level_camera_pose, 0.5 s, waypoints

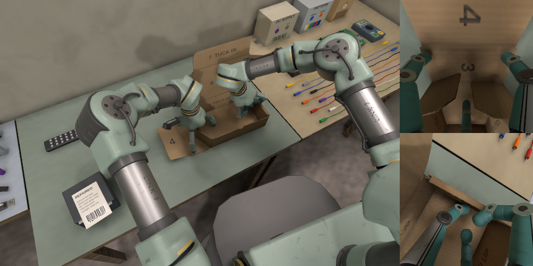R 203 718 567, 46 86 21, 45 -2 -89, 10, tips 0 -1 147, 16 10 111, -16 10 108. L -12 743 458, 9 100 4, -82 5 57, 132, tips 0 74 147, 64 -37 147, -64 -37 146. Base. Camera 763, 1 85 52, 100 -1 0
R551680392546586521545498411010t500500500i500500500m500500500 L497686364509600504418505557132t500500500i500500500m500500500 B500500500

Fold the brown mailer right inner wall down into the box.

R543675388545587521545498411008t500501500i499499501 L496690364512599506418507557117t500497501i490513503
